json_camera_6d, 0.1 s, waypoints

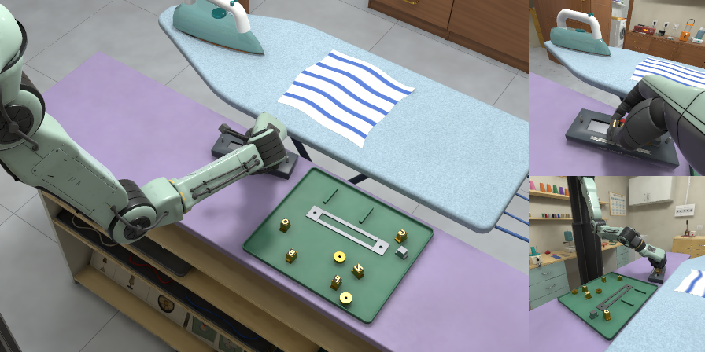R -40 -78 1844, -38 35 85, 47 -72 51, 3, tips 20 41 148, 22 73 149, 8 54 75, -13 51 67. Camera 1408, -1 -65 -76
{"arm": {"position": [-0.040, -0.078, 1.844], "rotation": [-0.795, -0.596, -0.109, 0.471, -0.721, 0.508], "gripper": 0.003, "thumb": [0.020, 0.041, 0.148], "index": [0.022, 0.073, 0.149], "middle": [0.008, 0.054, 0.075], "ring": [-0.013, 0.051, 0.067]}}

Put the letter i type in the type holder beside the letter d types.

{"arm": {"position": [-0.040, -0.077, 1.844], "rotation": [-0.789, -0.606, -0.101, 0.472, -0.703, 0.532], "gripper": 0.000, "thumb": [0.022, 0.058, 0.143], "index": [0.024, 0.057, 0.144], "middle": [0.008, 0.054, 0.075], "ring": [-0.013, 0.051, 0.067]}}
